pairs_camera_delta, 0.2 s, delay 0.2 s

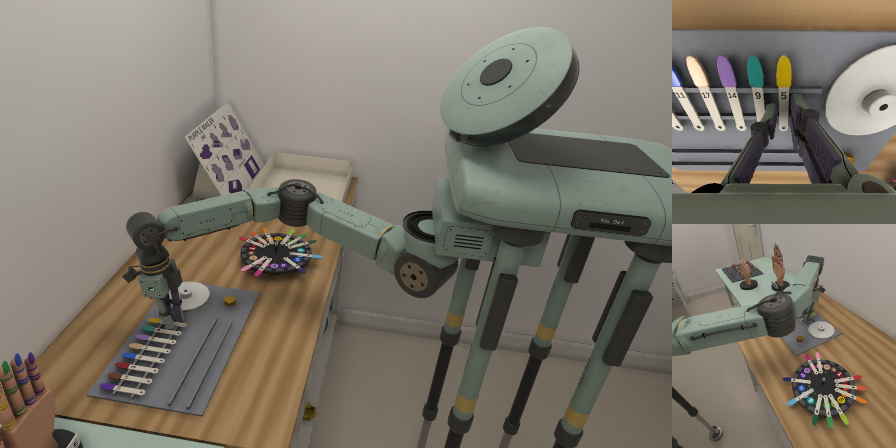R -399 229 1197, 7 87 48, 15 -49 86, 17. Base. Camera 853, 7 -86 -50

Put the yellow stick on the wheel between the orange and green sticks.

position x=+0 y=+2 z=+1 grip=-7 | base forward=+0 left=+0 turn_left=+0.0
